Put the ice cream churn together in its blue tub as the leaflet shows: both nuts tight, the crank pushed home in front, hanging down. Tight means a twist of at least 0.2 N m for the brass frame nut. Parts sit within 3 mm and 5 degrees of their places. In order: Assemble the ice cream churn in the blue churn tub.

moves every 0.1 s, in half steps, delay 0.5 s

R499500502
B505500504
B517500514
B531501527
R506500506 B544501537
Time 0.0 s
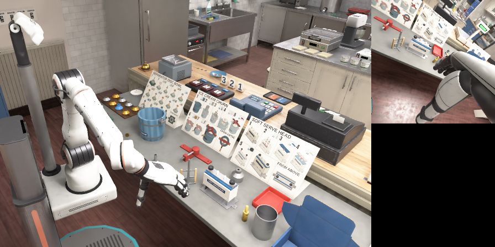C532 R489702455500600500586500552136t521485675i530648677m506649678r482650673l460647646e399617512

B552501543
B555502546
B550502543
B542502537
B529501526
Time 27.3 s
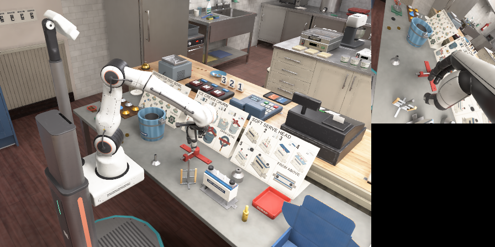C532 R523722556501600502481498598038t522537677i534596678m509596678r486557594l470555585e440619541

R497500500
hold
hold
hold
R499498501
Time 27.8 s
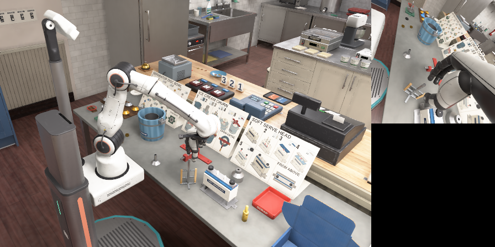C532 R522726550500600501476499597038t522537677i534596678m509596678r486557594l470555585e443620540

R497498503
hold
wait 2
R494510503
R489520509
R485532511
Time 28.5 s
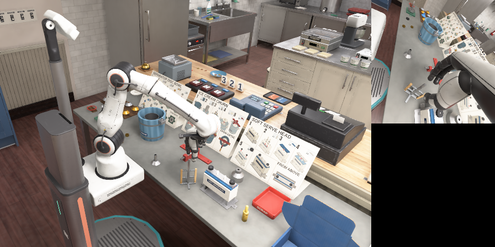C532 R522726551500600500476500597038t522537677i534596678m509596678r486557594l470555585e443619540

R485540511
R490540507
R494534503
R496526502
R499516501
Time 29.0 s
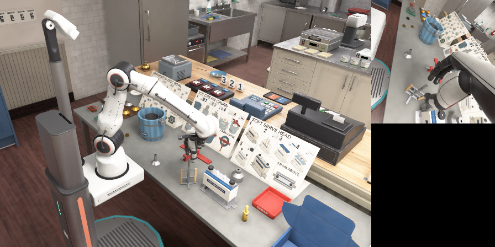C532 R520730552500600500476500597038t522537677i534596678m509596678r486557594l470555585e443619540

R500506500
hold
hold
Rt500506500i500494500m500495500
hold
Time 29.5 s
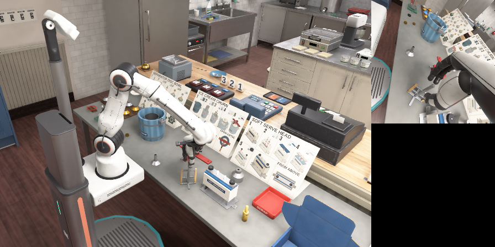C532 R519739553500600500476500597038t522537677i534596678m509596678r486557594l470555585e446620540

Rt500505500i500494500m500494500
Rt500504500i500494500m500494500
Rt499504500i500494500m500495500
Rt499504500i500494500m500494500
Rt500505500i500494500m500494500
Rt500505500i500494500m500494500
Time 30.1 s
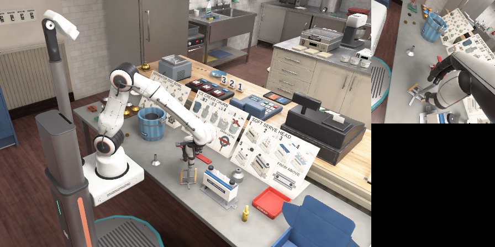C532 R519739553500600500476500597027t522542677i534590678m509591678r486557594l470555585e446620540

Rt500505500i500493500m500494500
Rt500505500i500493500m500494500
Rt500505500m500499500
Rt500505500m500501499
Rt500505498i499496498m500496498r500500499l501500499
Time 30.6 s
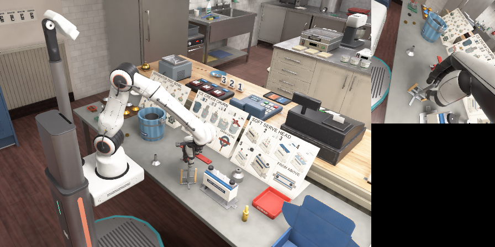C532 R519739553500600500476500597012t521548677i534582679m509582678r486557594l470555585e446620540

Rt501509496i498494497m500492496r500500496l501500496
Rm500491497
Rt501510497r500500496l501501496
Ri499496499m499494498r500500496l501501496
R499488499r500500496
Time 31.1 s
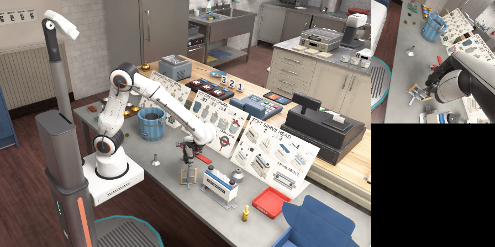C532 R519739553500600500476500597002t521554677i534575679m509579678r486557594l470555585e446620540

R499470499t501511497r500501496l500501497
R499442501i499495498m500494497r500501496l500501497
R499414501
R500398503t500511496i498495498m500493497r499501496l500501497
R503402508t500513495i498495498m499492496l500501497
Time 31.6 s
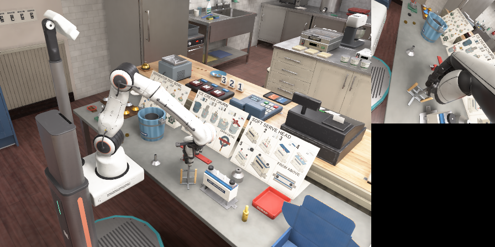C532 R518738553500600500476500597000t522554676i534573678m509576678r486557587l470556578e446620540

R504414528500502503500t500514495i498494498r499501497
R503426559500508503500r500502498l500501499
R495438582499512501500t501513496i498493498l500501499
R486446593500516500500r500502499
R479450597501518499500
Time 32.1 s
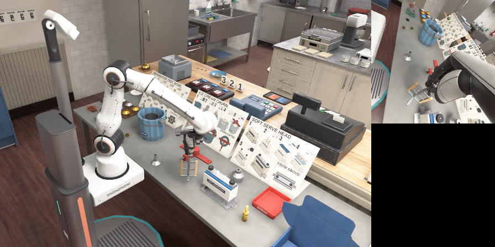C532 R519719553501600500476500597000t522555676i534573678m509577678r486558582l469558574e436618542

R473454597503518500500
R467458598503518500500
R465462598504518498500
R462462598503518497500
R459464595503518497500
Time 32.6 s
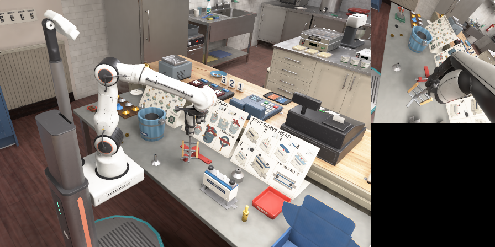C532 R517701573500600499487501599000t522556676i533572678m508576678r486560580l469560572e425616545

R456468595504520498500
R455470597504520498500
R453470595506518497500
R450470596506520497500
R447474593504520498500
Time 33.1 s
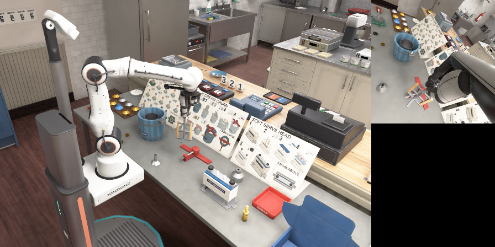C532 R507689602500600498505502600000t522556676i533571678m508576678r486561579l469560572e411617543

R447476590504520498500
R447480587504518498500
R446482586504518498500
R445486580503518497500
R445490577503520497500
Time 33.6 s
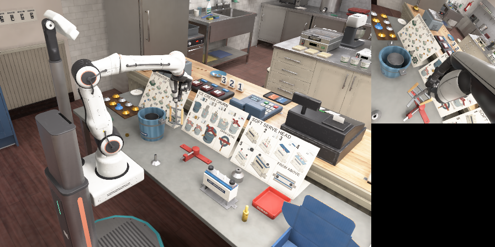C532 R495683626500600499522501597000t522556676i533571678m508576678r486561579l469560572e407618536

R442494575504520498500
R439500572504520498500
R436512566503520500500
R433524558503520500500
R441540541503518500500
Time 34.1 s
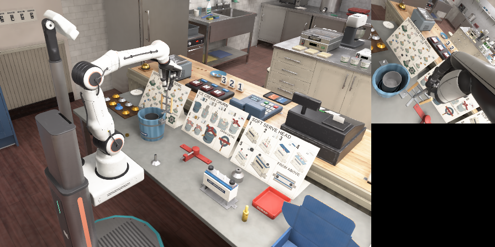C532 R480678649501600498539501592000t522556676i533571678m508576678r486561579l469560572e412617534

R451558520503512500500
R469560504503506500500
R487546496
R498524496
hold
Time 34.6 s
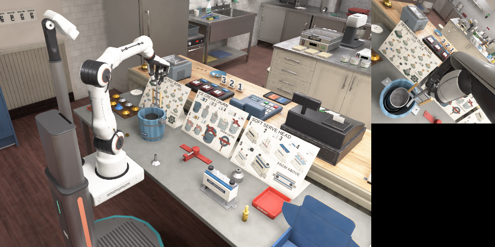C532 R461684668502600499558499581000t522556676i533571678m508576678r486561579l469560572e418617539

R500500497
R500498497
hold
hold
hold
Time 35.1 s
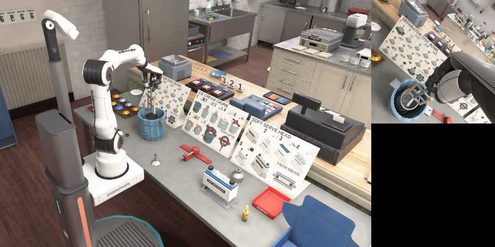C532 R457694669502600500560498580000t522556676i533571678m508576678r486561579l469560572e419617539

R503498494
hold
hold
R501496499
hold
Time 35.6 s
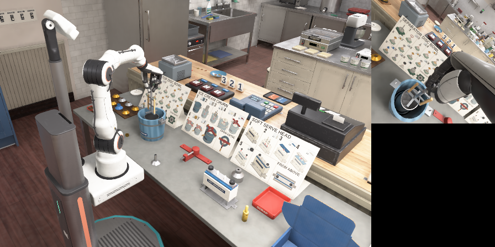C532 R457694669502600500560499580000t522556676i533571678m508576678r486561579l469560572e419617539

R500498497
R498502493503498500500
R500506489507496498500
R499510483513492498500
R498514479518490498500
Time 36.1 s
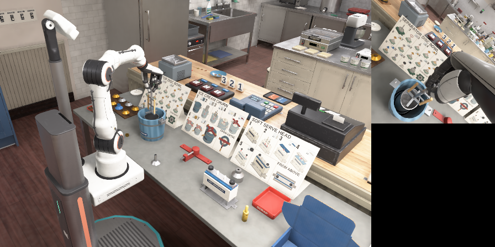C532 R457694669502600500560499580000t522556676i533571678m508576678r486561579l469560572e419617539

R499516477521488498500
R499516477518488498500
R498518482515492498500
R499518486513494498500
R501514490
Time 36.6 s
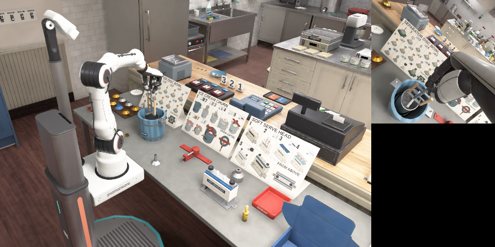C532 R457697666503600509556491582000t522556676i533571678m508576678r486561579l469560572e417618532

R501510493
R500506492
R500502492499500501500
R501500501493500502500
R502500513487500499500
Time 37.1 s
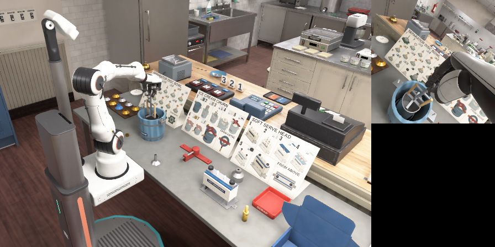C532 R457702663504597522549479585000t522556676i533571678m508576678r486561579l469560572e413619523

R501500520484500499500
R500500521486500501500
R501504520489500500500
R502508515492498500500
R502508510
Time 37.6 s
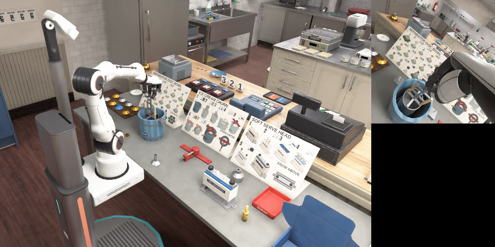C532 R457703664504599516549485586000t522556676i533571678m508576678r486561579l469560572e414619526

R500506503500500500500
hold
R501500499500500500500
hold
hold
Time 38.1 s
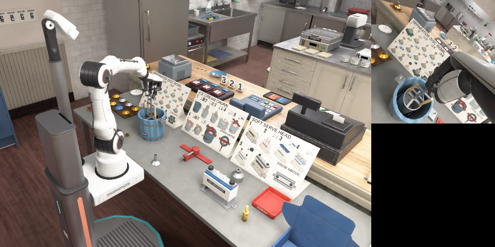C532 R457705668503600507549492587000t522556676i533571678m508576678r486561579l469560572e418617536

R501510499
R501524499
R500544497
R500558497
R500566497
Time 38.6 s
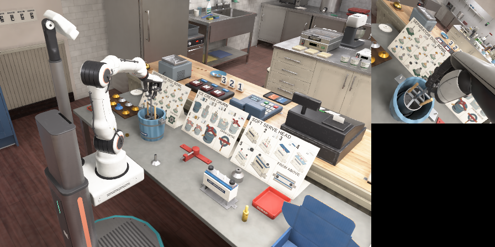C532 R457706668503600507549492587000t522556676i533571678m508576678r486561579l469560572e418617536

R500562497
R501560496
R503554497
R501542499
R500528497
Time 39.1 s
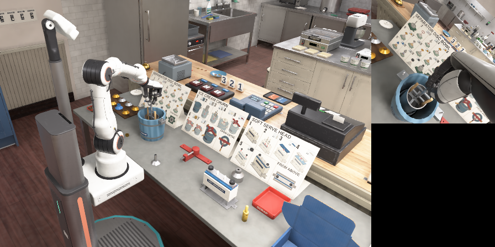C532 R457719668503600507549493587000t522556676i533571678m508576678r486561579l469560572e419616541

R500514497
R500506497
hold
hold
hold
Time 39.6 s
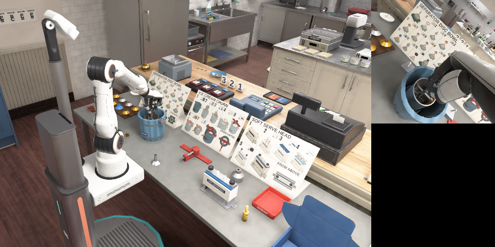C532 R457733668503600507549493587000t522556676i533571678m508576678r486561579l469560572e421616548

R501498499t501511496i499496498m500494497r500500501l501499501
Rt500502499i500505500m501501499r500499502l502497503
Rt500493500i501512501m501509500r500498507l501497509
R500498497t499489501i502514501m501511500r500497512l501498507
Rt499488501i500511499m500510500
Rt500494500i499506499m500505500r500499506l500500502
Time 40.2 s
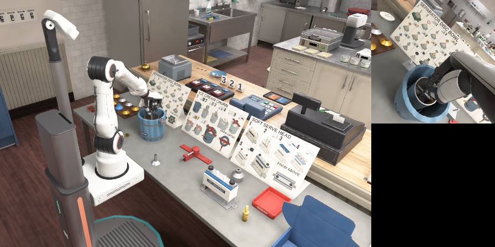C532 R457734668503600507549492587000t522556676i534572678m508577678r486560580l469559573e421616549

Ri499503500m500501500r500500503l500500502
Rt500501500m500499500l500500502
Rl500500503
hold
hold
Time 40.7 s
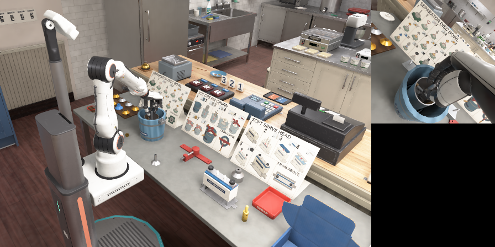C532 R457734668503600507549492587023t521544677i534587677m509589678r486557592l470556581e421616549

R501486499l501499501
R501470499
R501448499
R500434497
R500436497
R499448499
R501470499
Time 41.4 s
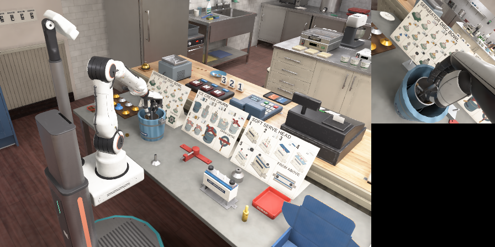C532 R457731668503600507549492587022t521545677i534589678m509588678r486557594l470555585e421616547

hold
R501500499
hold
hold
hold
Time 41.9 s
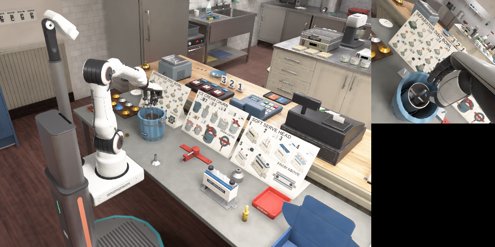C532 R456717668503600507549492587022t521545677i534589678m509588678r486557594l470555585e419617540

B500502500
B501510500
B503521500
B504531500
B505541500
B506549500
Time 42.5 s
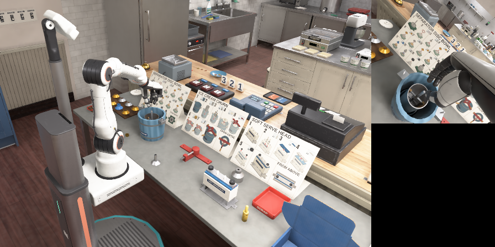C532 R457717668503600507549492587022t521545677i534589678m509588678r486557594l470555585e419617540

B507555500
B508559500
B508564500
B508566500
B509566500
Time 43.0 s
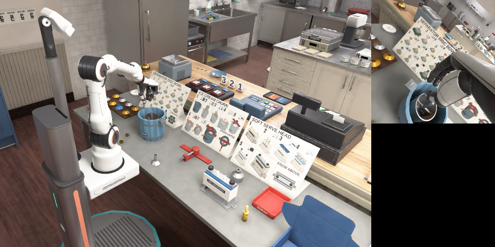C532 R443717686503600507549492587022t521545677i534589678m509588678r486557594l470555585e407617555

B508563500
B508559500
B507553500
B506546500
B505538500
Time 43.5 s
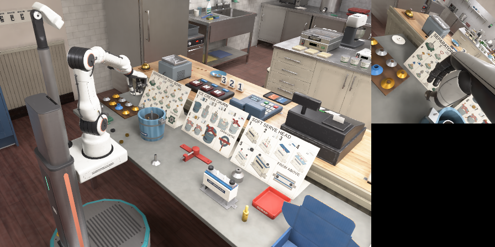C532 R422717715503600507549492587022t521545677i534589678m509588678r486557594l470555585e387617584

B504529500
B502518500
B501507500
hold
hold
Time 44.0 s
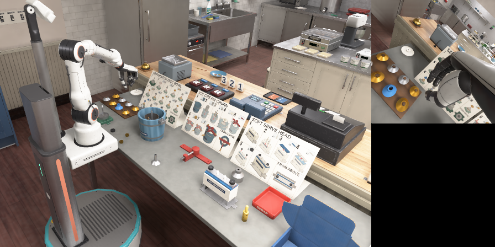C532 R407717736503600507549492587022t521545677i534589678m509588678r486557594l470555585e370617606

hold
hold
R501494499
R502490504t500497500i500502500m500503500
R503494530500502500500t500491500i500508500m500508500
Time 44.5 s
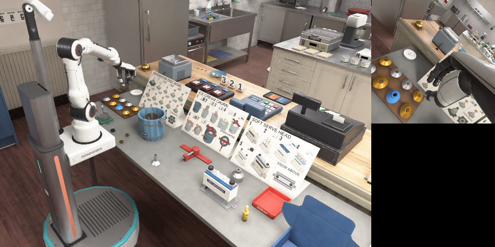C532 R405717738503600507549492587022t521545677i534589678m509588678r486557594l470555585e367617610

R504506558499502501500t500486500i500513500m500513500
R508522583497504500500t500487500i500513500m500513500
R508534597497504500500m500508500
R507542602499504501500
R509544600501504501500
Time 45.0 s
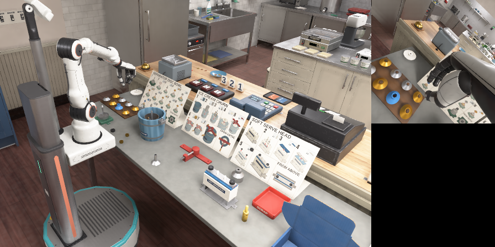C532 R405716743503600507550493587033t521539677i534594678m509594678r486557594l470555585e368616612

R507544599503504500500
R507544599503504500500
R508546597503504500500
R510546599501504499500
R508546597501504499500
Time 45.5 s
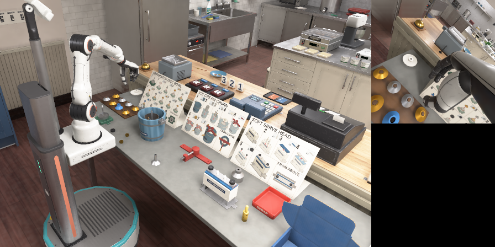C532 R407726767502600503552497585054t521529677i534604678m509604678r486557594l470555585e374620642

R507550599503504500500
R508552594503504500500
R508552592503504500500
R508550578503504500500
R505546559503504500500
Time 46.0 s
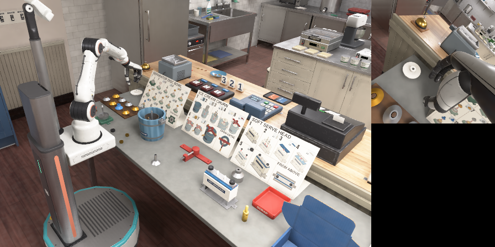C532 R409739795501600500556500583054t521529677i534604678m509604678r486557594l470555585e378635670

R504530531
R502512510
R500500500
hold
hold
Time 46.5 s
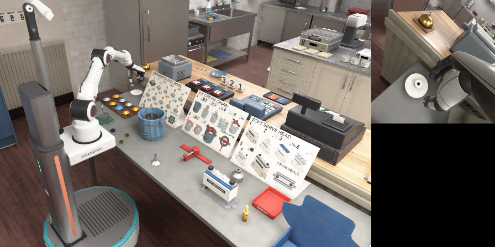C532 R410755818499600498559502581054t521529677i534604678m509604678r486557594l470555585e381659690

R497508503
R495520509
R493536513
R492540514
R495542509
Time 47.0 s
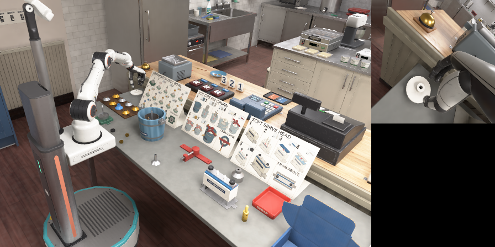C532 R410756819500600500559500581054t521529677i534604678m509604678r486557594l470555585e381660691

R497536503
R500526497
R500514497
hold
R500500497
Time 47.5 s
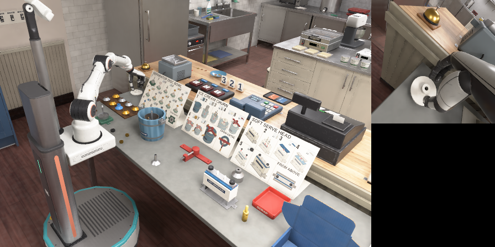C532 R409766822500600499559501581054t521529677i534604678m509604678r486557594l470555585e380668696

hold
hold
Rt500507500i500494500m500495500
Rt500512500i500489500m500489500
Rt500513500i500488500m500488500
